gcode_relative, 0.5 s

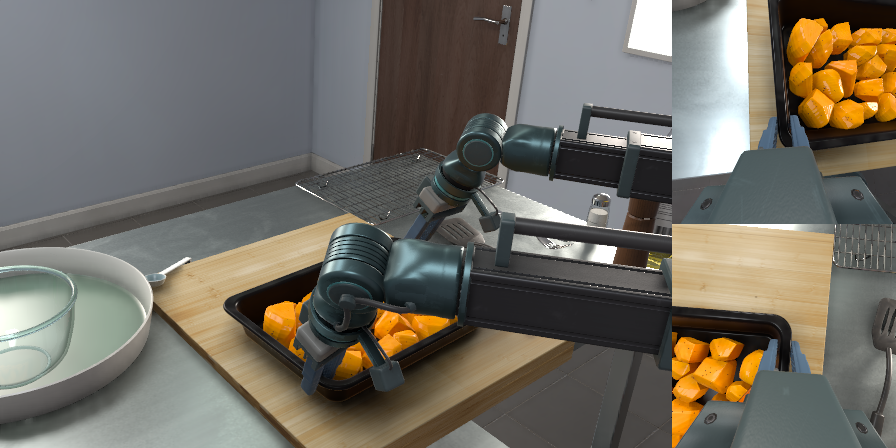R 653 -376 60, 37 -27 -89, -68 -73 -6, 19. L 759 -20 62, 18 -43 -89, -67 -71 21, 18. Camera 686 668 599, 8 -90 -43, -99 -10 3

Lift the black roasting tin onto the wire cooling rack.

T1 G91 G1 X1.6 Y-0.2 Z15.9 A0.5 B-0.2 C0.4 S0.0
T2 G91 G1 X2.1 Y-1.0 Z16.4 A-0.1 B0.4 C0.3 S0.0
